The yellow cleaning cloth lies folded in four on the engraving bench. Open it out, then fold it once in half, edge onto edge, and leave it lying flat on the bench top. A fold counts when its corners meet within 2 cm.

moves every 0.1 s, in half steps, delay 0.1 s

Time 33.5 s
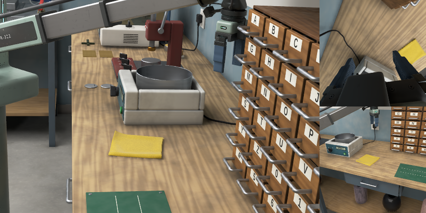C520 R551595606500600500441500419094e529545617

hold
R494504499500498500500
R484512497500496500490
R465524495500490500500
R444538492500482500481
R421552491503476499500
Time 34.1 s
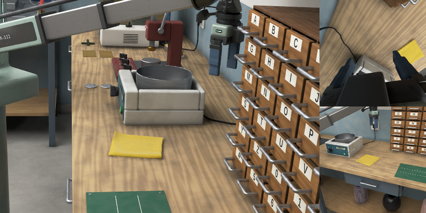C520 R546598606500600500446500416092e526547616

R409560487503474499477
R405562488503472499500
R401564486500470500486
R403566487500470500500
R401566486502472501490
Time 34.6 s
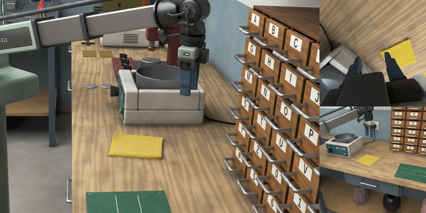C520 R522614602501600502468502405056e503562614

R403564487502472501500
R399566485502470501493
R411562488501472498500
R424560490501478498500
R450552495500486500500
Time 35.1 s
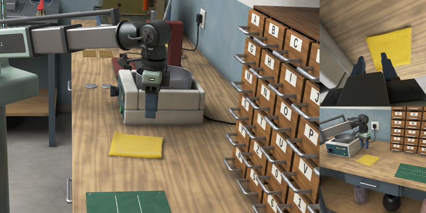C520 R498631599501600503493503400040e479577611

R476538496
R494524499499498502500
R500510500
hold
hold
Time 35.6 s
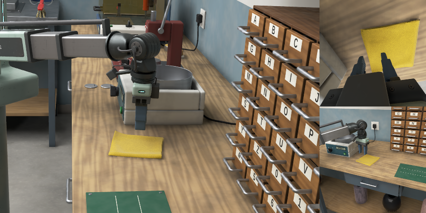C520 R493638598500600503497503400040e473585611

R502500501
R502506501
R501512503
R501522503503498499500
R501528503
R502526501
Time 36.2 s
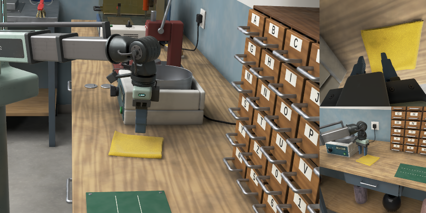C520 R493641599500600504498504400040e473587611

R501518503
hold
R500504500
hold
hold
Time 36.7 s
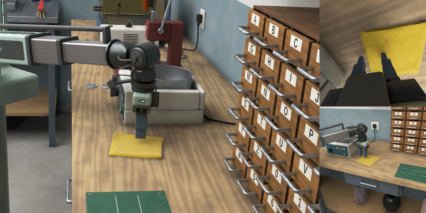C520 R493645599500600504498504400040e473591611

hold
R500504500
R500508500
R500512500
R500512500
R500512500
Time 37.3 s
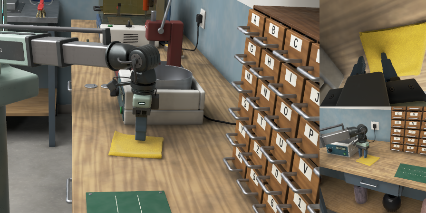C520 R493647599500600504498504400040e473592611

R500512500
R500514500
R500500500
hold
hold
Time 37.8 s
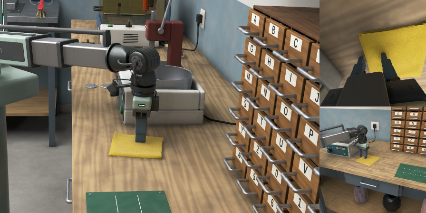C520 R493648599500600504498504400040e473593611

hold
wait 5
R504502500500498500500
R513502501500494500500
R525502503500488500500
R539502502500482500500
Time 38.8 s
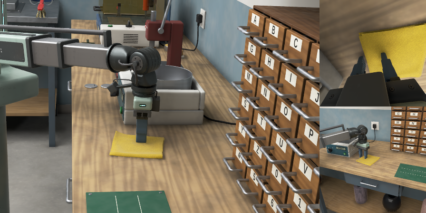C520 R494648599500600504500504400040e474593611

R545502503500480500500
R545502503500480500500
R537502501500484500500
R524502500500490500500
R511502500
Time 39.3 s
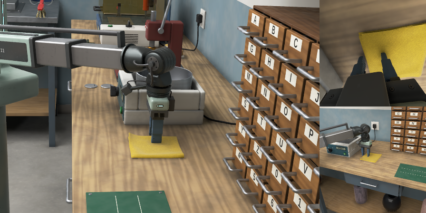C520 R504648600499600503515504401040e484593611

hold
R500502500
hold
R500502500501498498482
R500502496500498500500
R501502492500500500500
R502502490
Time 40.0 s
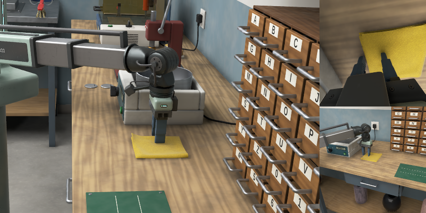C520 R506648599500600503518503402036e485593611

R500502489
hold
hold
hold
R502502496502500501490
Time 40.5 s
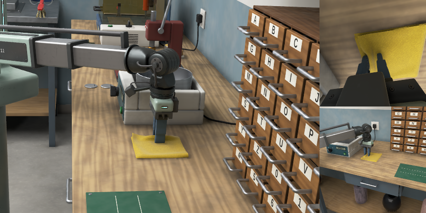C520 R506648598499600503518503402022e486593610

R501502492504500502490
R500502489506500501490
R501502487510500502500
R502502490510500502500
R501502494506500501494
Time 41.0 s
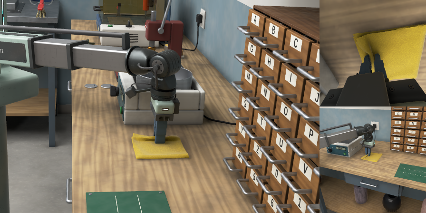C520 R506648595498600508518509402012e487593606

R499504497502500501494
hold
hold
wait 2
R500492496
R501478487
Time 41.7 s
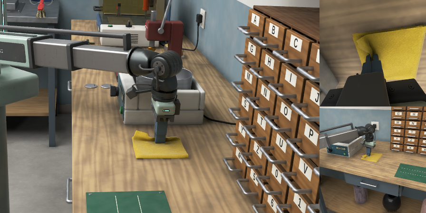C520 R506648595498600510518510402005e488593604

R505458469
R508442453
R510432434
R513426418503500499500
R515434408508500501500
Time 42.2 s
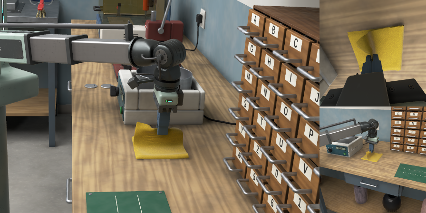C520 R508636586498599510518510402005e490583595

R516448406513500501500
R516488402518500504500
R515526404520500505500
R517556404520500505500
R515562413518500504500
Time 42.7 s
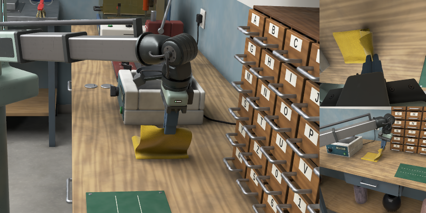C520 R512629562496597522517523404005e496577566

R511566426514502502500
R509560441511500500500
R507548461506500501500
R504530477
R500516489
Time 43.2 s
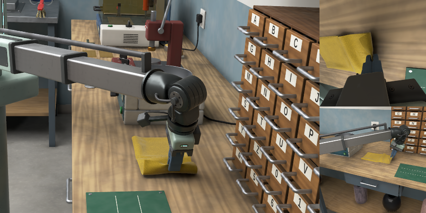C520 R515644544494594534517534408005e501592543

hold
hold
hold
R500500500500500500521
hold
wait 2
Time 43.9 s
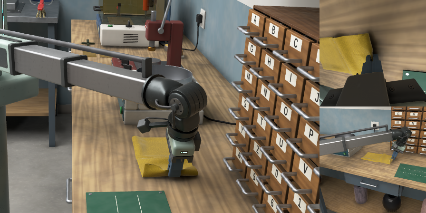C520 R515646543494594534516534407005e502594541

hold
hold
hold
hold
R501496492494500499505
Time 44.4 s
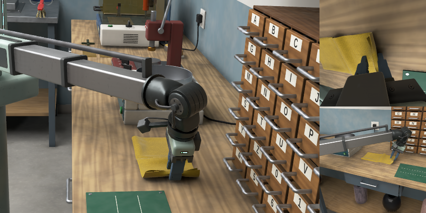C520 R515646543494594534516534407026e502594541

R503490479486500498500
R504470476482500496500
R506444481480502495500
R506438516479512497504
R505462572484530502500
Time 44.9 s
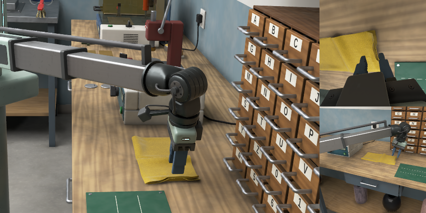C520 R516638538497598521516521404034e501587543

R504488616488542501500
R504498627490546502500
R503500629492546503503
R504500627493546501500
R503500629493546501500
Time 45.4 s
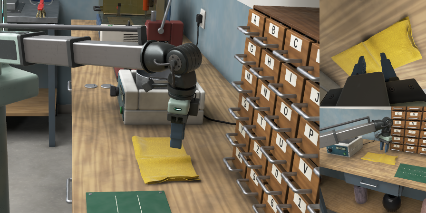C520 R517635567500599511479511403038e498582573

R503500629492546503500
R504504622492544503500
R503506609493540501500
R501514584494532499503
R499524546
